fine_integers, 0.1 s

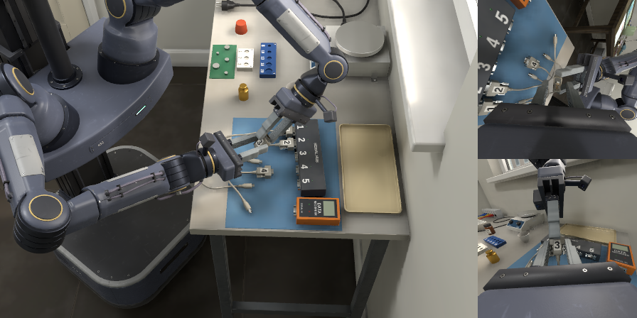R 498 140 111, 38 92 -14, 92 -38 1, 30. L 505 164 121, -29 -68 -67, -25 -62 74, 36. Base. Camera 1016 -515 1189, -39 44 -81, 78 63 -3
49832,14007,11073,-16115,-10840,-14073,3017,50496,16377,12091,22700,-4490,-2044,3571,0,0,0

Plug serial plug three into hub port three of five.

49842,14002,11071,-16115,-10845,-14073,1,50407,15868,11510,22687,-4491,-2005,3571,2,-5,-3
